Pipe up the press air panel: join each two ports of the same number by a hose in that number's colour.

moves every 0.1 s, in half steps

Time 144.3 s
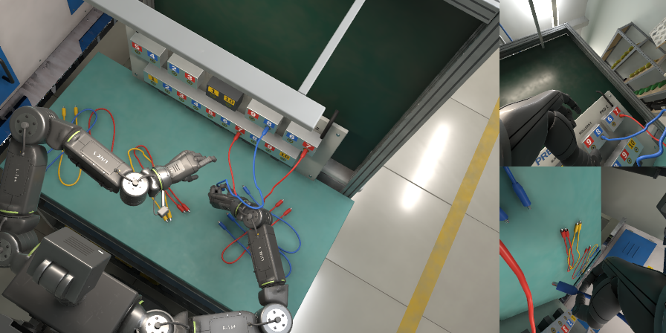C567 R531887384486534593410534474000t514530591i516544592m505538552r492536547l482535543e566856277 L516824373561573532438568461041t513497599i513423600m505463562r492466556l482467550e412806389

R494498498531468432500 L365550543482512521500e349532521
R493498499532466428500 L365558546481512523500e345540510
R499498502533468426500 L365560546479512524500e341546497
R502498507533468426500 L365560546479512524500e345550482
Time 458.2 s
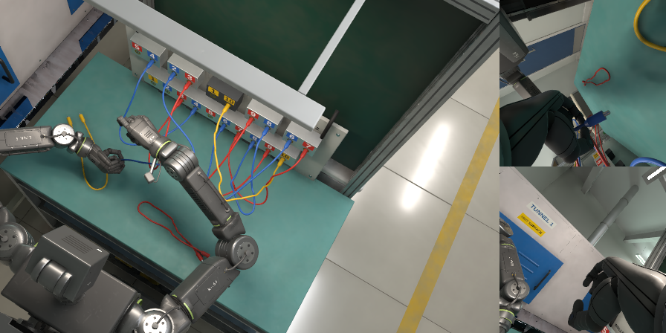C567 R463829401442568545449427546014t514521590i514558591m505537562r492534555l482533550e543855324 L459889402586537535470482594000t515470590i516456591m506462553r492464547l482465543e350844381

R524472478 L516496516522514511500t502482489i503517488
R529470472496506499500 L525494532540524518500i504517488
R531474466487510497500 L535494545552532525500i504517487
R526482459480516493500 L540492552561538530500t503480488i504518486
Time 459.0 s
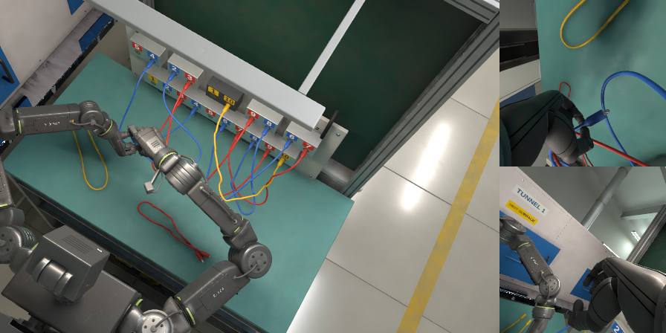C567 R471825390455580539456442569014t514521590i514558591m505537562r492534555l482533550e551845318 L470888417587544524518428567000t515469590i516456591m506462553r492464547l482465543e369835392

R510510467471526491500e512454486 L531502547567542533500
R510510467471526491500 L533504548567542533500
R509510468469526490500 L531506550567542533500
R510512467469526490500 L532512558568542531500
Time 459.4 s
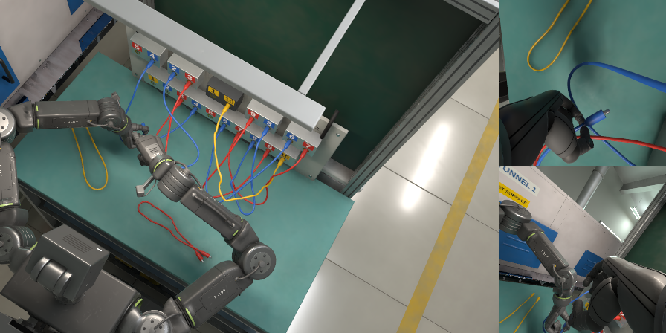C567 R473827384465588531466457584014t514521590i514558591m505537562r492534555l482533550e552837316 L475890426583551521546415527000t515469590i516456591m506462553r492464547l482465543e382828396

R509510468469526490500e498450493 L531514568566542530500
R509510468471526491500e498440487 L532516577561538527500e576492506
R509508471471526491500e497430482 L531520581553532524500
R509506474474522494500e495432481 L527522583543526518500
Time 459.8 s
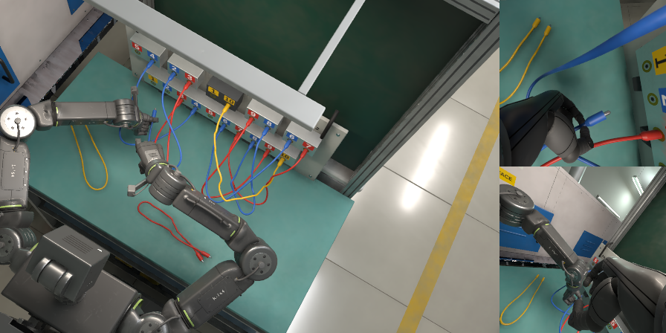C567 R475829379473594519478475594014t514521590i514558591m505537562r492534555l482533550e552827314 L481893440580557521560421485000t515469590i516456591m506462553r492464547l482465543e394826397

R507506477477518493500e495438481 L524524580535522514500
R504506483484514494500e496452483 L519524574528518510500
R503504487488510495500e495462488 L517520567524514509500
R503502490493508496500 L511516546516510506500
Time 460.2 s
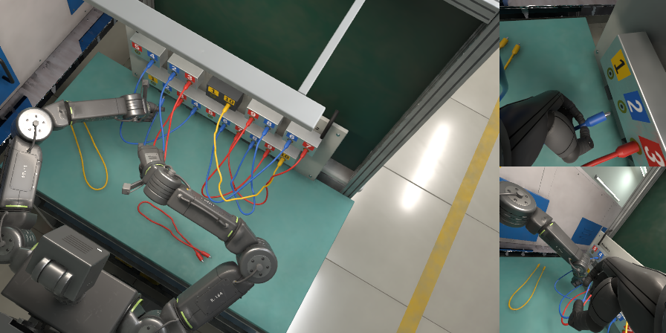C567 R476831376477597512486485598014t514521590i514558591m505537562r492534555l482533550e551818311 L484897453578558522562429466000t515469590i516456591m506462553r492464547l482465543e403830398

R501500493496504499500
hold
Lt502481489i504518488r500499499
Lt502486492i503514491m500499499l500499499
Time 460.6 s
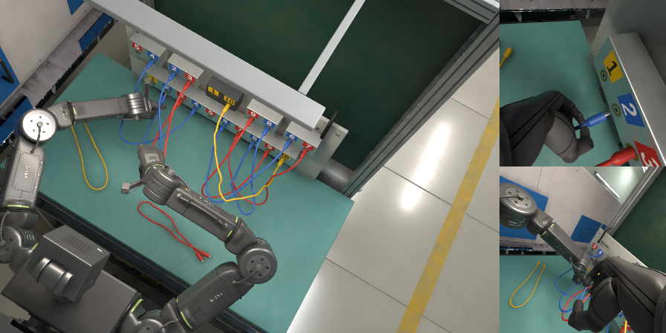C567 R476831376477597511487486598014t514521590i514558591m505537562r492534555l482533550e551816310 L485898455578558522562431464000t515469590i516456591m506462553r492464547l482465543e405831398

Lt501489495i502511494
hold
R500498497
Lm500501501l500501501
Lt501488494i502512493
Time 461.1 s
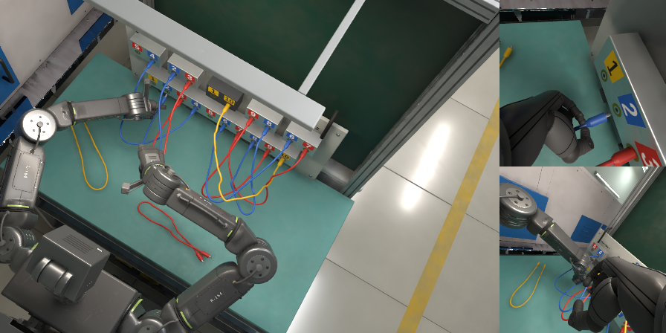C567 R476831376477597511487486598014t514521590i514558591m505537562r492534555l482533550e551816310 L485898455578558522562430464000t515470591i516456592m506462552r492463546l481464542e405831398

L497496500t501487493i502512492
L496494502
L498494506i503513492
L501496508t502486492i503513491
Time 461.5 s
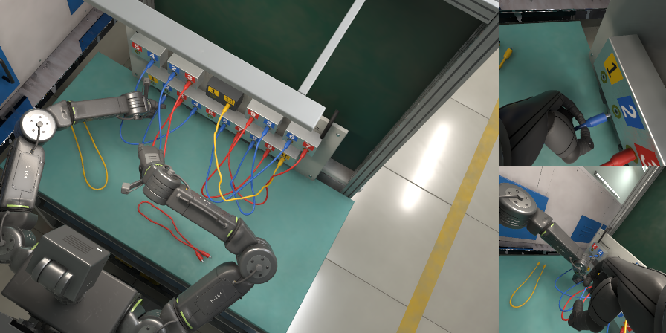C567 R476831376477597511487486598014t514521590i514558591m505537562r492534555l482533550e551816310 L484897455578558522562430464000t515470590i516456592m506462553r492463546l481465543e405831398

L504498508
L505498507t502485492i503514491
L503496505
L503496505i503514490
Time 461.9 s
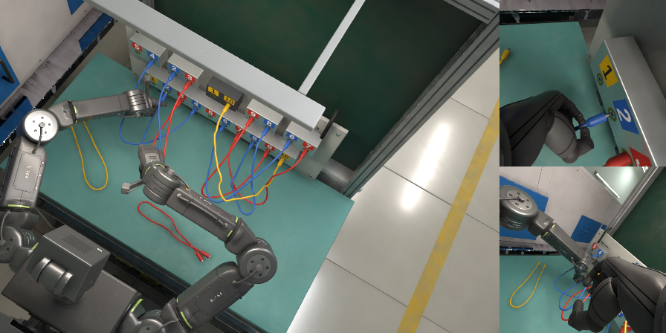C567 R476831376477597511487486598014t514521590i514558591m505537562r492534555l482533550e551816310 L485897457578558522562430464000t515470590i516456591m506462553r492463546l481465543e406832398

L502494504t502484491i503515490
L500490503
L496484502t501488494i502511493
L495482503t502486493i503513492
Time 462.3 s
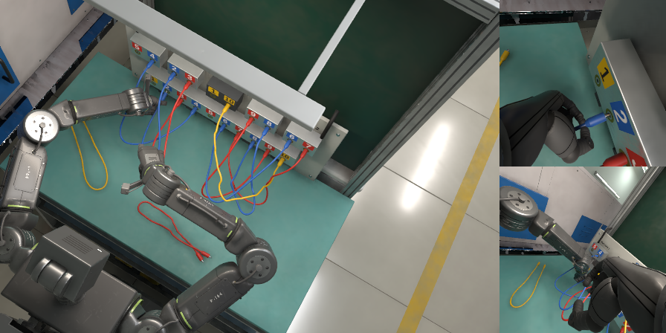C567 R476831376478597511487486598014t514521590i514558591m505537562r492534555l482533550e551816310 L485896458578558522562431464000t515470590i516456591m506462553r492463546l481465543e407832398

L499486507t502484491i503515490
L505494512t502482489i503517488
L511498517t503480487i505518486
L514500520t503478486i505520485
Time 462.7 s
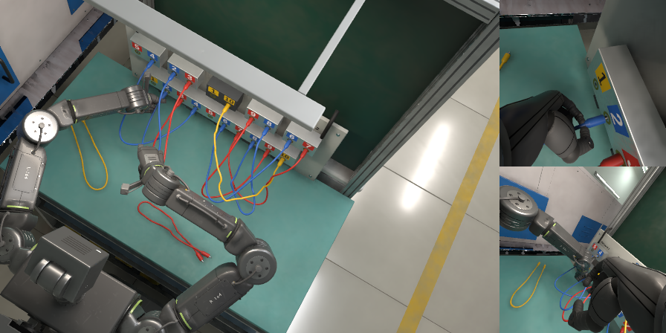C567 R476830375478597511487486598014t514521590i514558591m505537562r492534555l482533550e551816310 L485895459578558522562431464000t515469589i516456591m506462553r492463546l481465543e407832398

L516500516
L515500513
L512500510t503479488
L505500512
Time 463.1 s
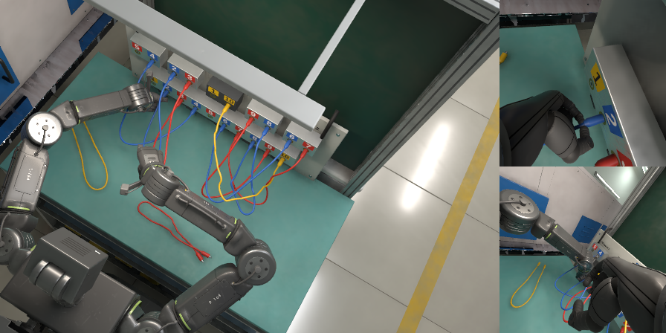C567 R476831376478597511487486598014t514521590i514558591m505537562r492534555l482533550e551816310 L486895460578558522562430464000t515469589i516456590m506462553r492463546l481465543e410834398

hold
L501500508
L499500504
L495498496
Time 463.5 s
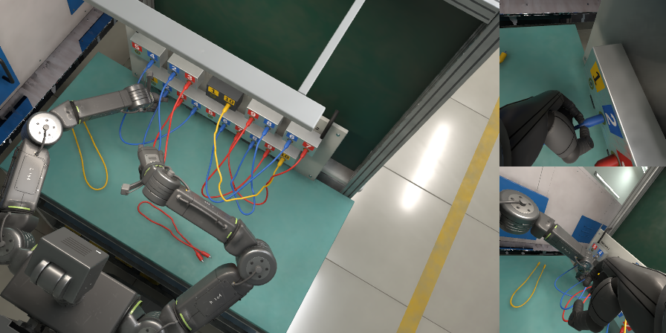C567 R476830375478597511487486598014t514521590i514558591m505537562r492534555l482533550e551816310 L486895460578558523562431464000t515469589i516456590m506462553r492463546l481465543e409834398

L495498493
Lt503479487
hold
hold
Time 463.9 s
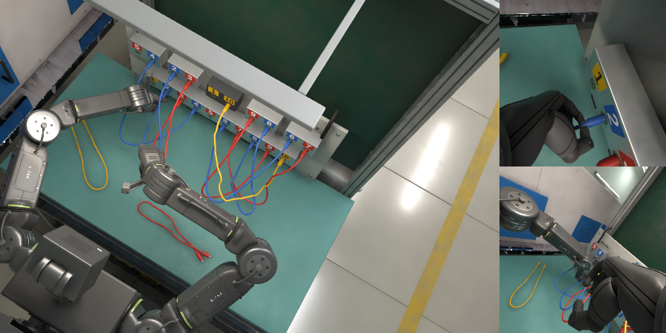C567 R477831376477597511487486598014t514521590i514558591m505537562r492534555l482533550e551816310 L486895459578558523562431464000t515469589i516456591m506462553r492463546l481465543e408833398

hold
R498510499500494500500e501504498
R496522499500490497500e504508498 Lt502482490i503516489m500500501r500501501l501500501
R494540500498482496500e507518501 Lt501494497i501503496m500502503r500503503l501500502
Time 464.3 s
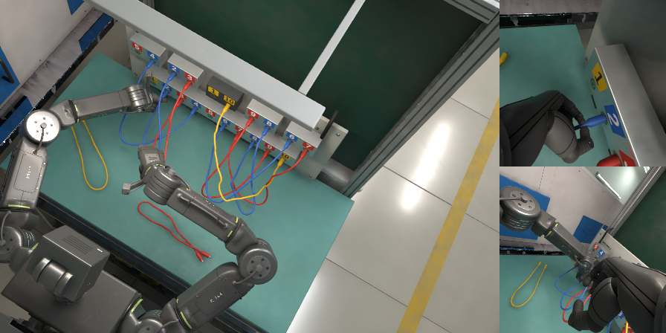C567 R476832376478597510484486598014t514521590i514558591m505537562r492534555l482533550e551816310 L486895459578558522562431464000t515469590i516456591m506462553r492464546l481465543e408833398

R492552501500476494500 Lt500506500i499490500m500502506r500502505l500501504
R490566502500470494500 Lt499510502i498486501m500499507r500502508l501502506
R490578502498464493500 L495496496t499512502i498485501m500499506r500500507
R487586502499462492500 L482486493t499507501i499493501m499499506r500500506
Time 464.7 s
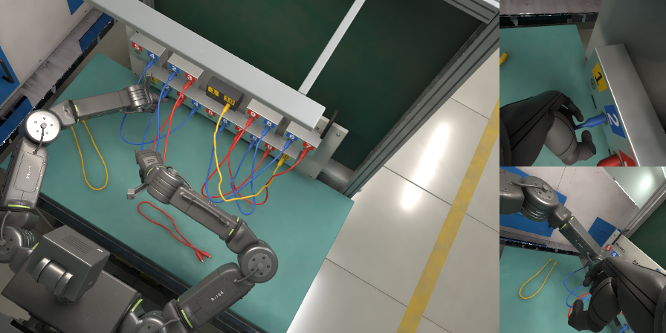C567 R475843376480598506468488594014t514521590i514558591m505537562r492534555l482533550e552823311 L485895459578558522562430464012t514478591i515444591m506463560r492467554l482467549e408833398

R487588502499460492500 L469474484498498499500t500502499
R486590501499460492500 L458462457488494498500t500499499i500501500r499500503l500500501
R486590501498460490500e496550517 L458454426477488493500m500500499r499500500
R486590501498460490500 L463452395464482490500r500500499
